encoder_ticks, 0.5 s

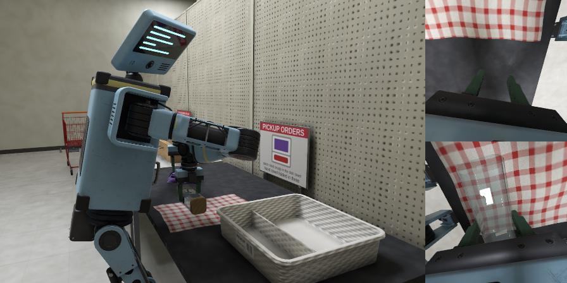R joints 88 21 -106 130 67 -82 23, 236 -52 893, -2 0 -100, 100 -1 -2, 65. L joints 97 56 -103 140 -106 81 -18, 280 213 949, 0 -1 -100, -97 23 0, 50. Torso joints 498. Base. Camera -167 -1201 1319, 40 90 -16, 91 -41 -1
3048,2284,838,3525,2806,1111,2310,65,3147,2691,877,3644,846,2967,1841,50,498,0,0,2048

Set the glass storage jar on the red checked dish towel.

3054,2225,860,3281,2866,1170,2127,53,3092,2780,846,3667,763,2942,1927,45,497,0,0,2048
